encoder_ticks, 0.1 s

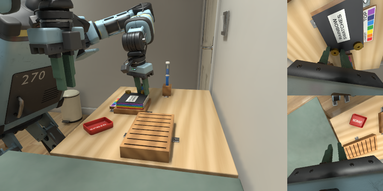R joints 148 48 -96 120 -67 93 -110, 414 -197 199, 0 1 -100, -2 100 1, 17. L joints 145 39 -119 125 92 -79 151, 427 199 62, 8 19 -98, -93 36 -1, 33. Torso joints 358. Base. Camera 755 -526 320, -39 86 -33, 91 40 -2
3727,2598,956,3413,1286,3105,801,17,3700,2487,697,3471,3099,1151,3765,33,358,0,0,2048

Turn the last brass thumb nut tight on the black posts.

3727,2598,955,3413,1286,3105,801,17,3698,2493,697,3473,3099,1155,3763,33,358,0,0,2048
